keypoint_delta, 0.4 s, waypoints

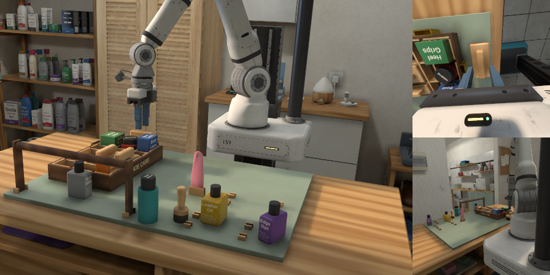R -194 340 1334, 0 100 0, 34 0 94, 37. Base. Camera 440, 1 27 96, 100 -5 0

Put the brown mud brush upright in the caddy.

R500534500 B500500500
